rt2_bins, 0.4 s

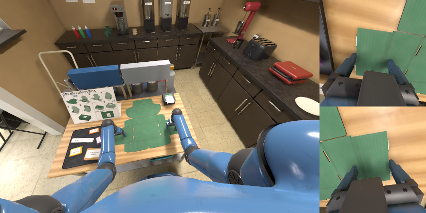R 516 -212 15, 1 5 -100, 0 -100 -5, 94. L 518 264 14, 1 -4 -100, -1 -100 4, 94. Base. Camera 104 -13 896, 60 -12 -79, -19 -98 0

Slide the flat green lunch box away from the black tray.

0 106 112 137 128 127 132 0 106 113 137 129 129 129 11 128 128 128
